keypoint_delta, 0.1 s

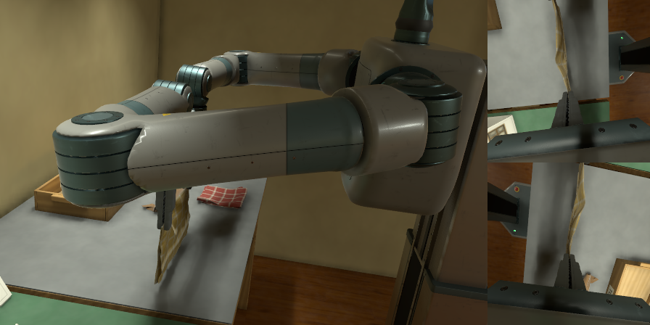R -98 449 1061, 0 100 0, -99 0 10, 2. L -119 449 843, 0 100 0, 99 0 -10, 2. Base. Camera 604, 3 34 94, 99 -10 0

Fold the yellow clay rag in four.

R477488519495501504504501496 L519488524497500503506500495 B500500500
